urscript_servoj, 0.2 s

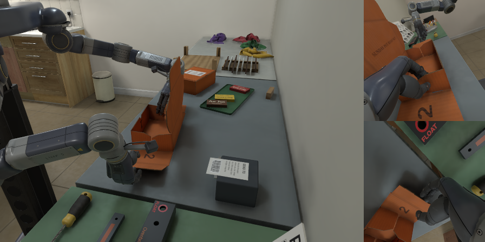R joints 63 58 -70 82 81 -95 109, 488 -246 59, 8 89 -44, -5 -44 -90, 31, tips 15 22 124, 24 71 125, 6 64 122, -10 40 66, -22 39 59. L joints 38 70 -88 50 133 -84 -79, 507 138 48, -28 -35 -89, -7 94 -34, 0, tips 17 -41 123, 26 -51 125, 7 -53 127, -10 -43 56, -22 -41 51. Torso joints 572. Base. Camera 665 -838 539, -6 87 -48, 100 6 -1
servoj([1.0942, 1.0127, -1.2210, 1.4303, 1.4074, -1.6570, 1.8993]) # right
rq_move(173) # right
set_thumb([0.015, 0.022, 0.124]) # right
set_index([0.024, 0.071, 0.125]) # right
set_middle([0.006, 0.064, 0.122]) # right
set_ring([-0.010, 0.040, 0.066]) # right
set_little([-0.022, 0.039, 0.059]) # right
servoj([0.6714, 1.2242, -1.5282, 0.8720, 2.3261, -1.4696, -1.3870]) # left
rq_move(255) # left
set_thumb([0.017, -0.041, 0.123]) # left
set_index([0.026, -0.051, 0.125]) # left
set_middle([0.007, -0.053, 0.127]) # left
set_ring([-0.010, -0.043, 0.056]) # left
set_little([-0.022, -0.041, 0.051]) # left
set_torso([0.572])
set_base([0.000, 0.000, 0.0000])

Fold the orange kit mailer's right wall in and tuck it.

servoj([1.0679, 1.0240, -1.2025, 1.4537, 1.4298, -1.6635, 1.9458]) # right
rq_move(168) # right
set_index([0.023, 0.072, 0.125]) # right
set_middle([0.006, 0.069, 0.126]) # right
set_ring([-0.010, 0.041, 0.066]) # right
set_little([-0.021, 0.039, 0.059]) # right
servoj([0.6525, 1.2080, -1.5376, 0.8355, 2.3207, -1.4745, -1.3953]) # left
set_thumb([0.019, -0.066, 0.110]) # left
set_index([0.020, -0.038, 0.119]) # left
set_middle([0.005, -0.036, 0.116]) # left
set_little([-0.021, -0.041, 0.051]) # left
set_base([0.000, 0.000, -0.0003])
